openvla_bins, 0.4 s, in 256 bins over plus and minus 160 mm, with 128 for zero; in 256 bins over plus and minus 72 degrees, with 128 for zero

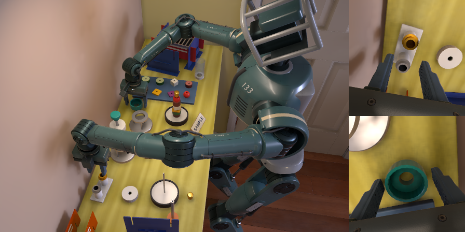R -172 -57 1466, 0 68 74, -98 -14 12, 74. L -267 187 1124, 0 67 74, 98 15 -14, 40. Base. Camera 1075, 0 -67 -74

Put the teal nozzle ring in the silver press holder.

128 128 128 128 128 128 123 128 128 128 128 128 128 94 128 128 128
